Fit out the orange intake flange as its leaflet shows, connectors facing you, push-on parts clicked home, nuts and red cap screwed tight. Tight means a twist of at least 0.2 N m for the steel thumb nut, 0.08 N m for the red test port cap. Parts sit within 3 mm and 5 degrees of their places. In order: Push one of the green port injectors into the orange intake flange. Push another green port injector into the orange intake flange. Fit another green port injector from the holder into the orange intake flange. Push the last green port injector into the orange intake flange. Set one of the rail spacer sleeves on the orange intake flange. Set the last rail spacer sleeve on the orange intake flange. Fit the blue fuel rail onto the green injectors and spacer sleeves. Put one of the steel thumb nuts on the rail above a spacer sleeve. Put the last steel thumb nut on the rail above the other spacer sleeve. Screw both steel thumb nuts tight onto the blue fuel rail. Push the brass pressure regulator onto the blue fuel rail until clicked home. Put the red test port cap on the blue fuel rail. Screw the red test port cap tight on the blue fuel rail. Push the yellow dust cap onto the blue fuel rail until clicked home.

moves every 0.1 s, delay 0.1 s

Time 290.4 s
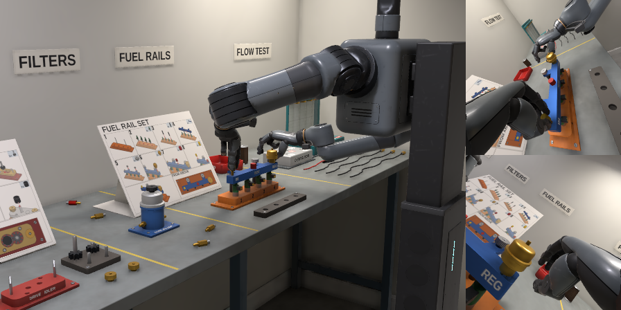C513 R531617746446580526429439536028t517524623i526569625m506569624r487540566e663583726 L500610682500600500486499401005t516465623i524442624m506445624r487458556e498548570

hold
L502503500
hold
hold
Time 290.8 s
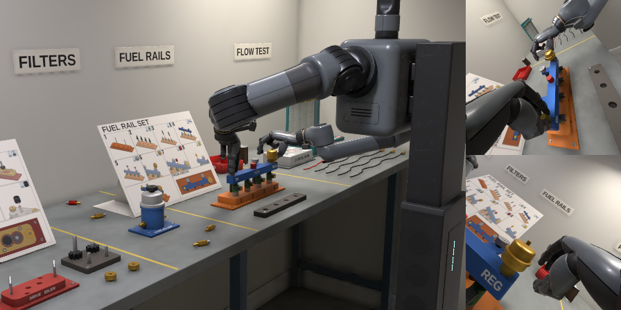C513 R531617746446580526429440536028t517524623i526569625m506569624r487540566e663583726 L500612682500600499486499401005t516465623i524443624m506445624r487458556e498549571

L502499500t503487496i499507498m500506498r500499500
Lt501496499i500502499m500502499r500499500
L502499500t500501500i500499500m500499500r500501500
Lt500501500i500499500r500501500
L501499500t500501500i500498500m500498500
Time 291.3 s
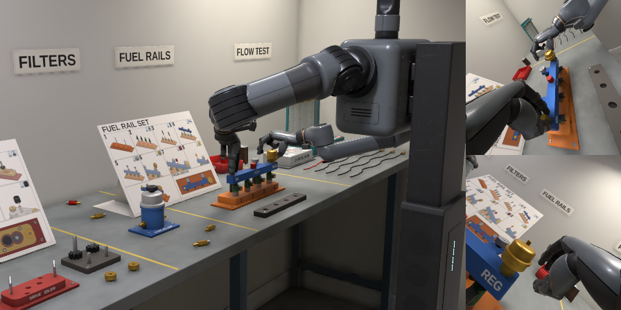C513 R531617746446580526429440536028t517524623i526569625m506569624r487540566e663584726 L500612682500600499486499401008t516467623i525441624m506443625r487458556e498549571

L501499500t500502500i500498500m500498500
Lt500504500i500496500m500494500r500500502
L501496500t501505500i500496500m500492499r500501505
L500492501t501500500i500499500m500496500r500501508
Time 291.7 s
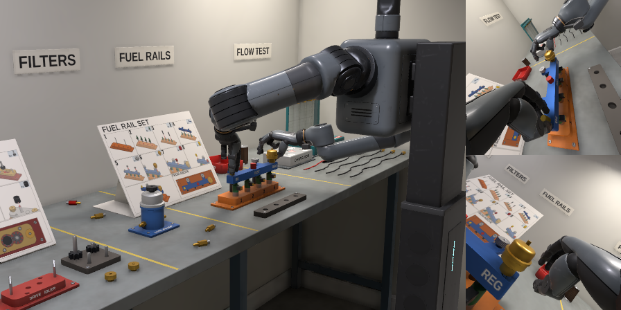C513 R531617746445580526429439536028t517524623i526569625m506569624r487540566e663583726 L500612682500600499486499401015t516470623i525438624m506439625r487458557e498549571

L500489501t501494500i500504500m500504500r500501508
L500489500t500494500m500504500
L500492500t500495500i500504500m500505500
Lt500496500i500504500m500505500r500500501
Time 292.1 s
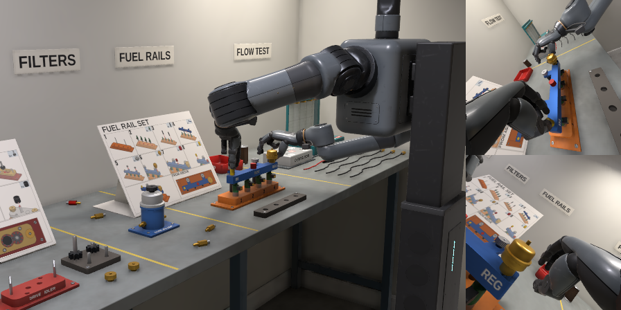C513 R531617746445580526429439536028t517524623i526569625m506569624r487540566e663583726 L500608683500600499486499401010t517466623i525441624m506440624r487460566e498547570

Lt500496500i500504500
Lt500496500i500505500m500505500
L500503500t500496500i500505500m500505500
L501507500t500496500
